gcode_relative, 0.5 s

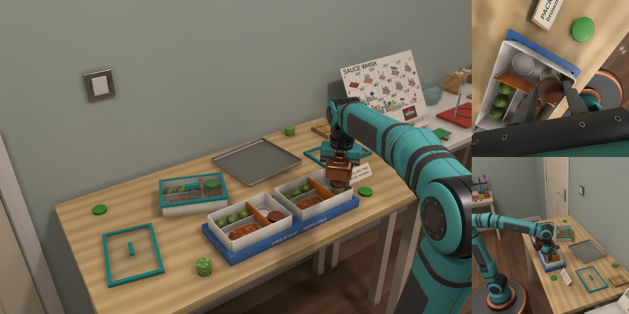R 466 -185 88, 1 0 -100, -74 -67 0, 45. Base. Camera -297 609 812, 74 -43 -51, -52 -85 -4

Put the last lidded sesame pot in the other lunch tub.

G91 G1 X0.3 Y0.4 Z-15.6 A0.0 B0.0 C0.0 S42.3
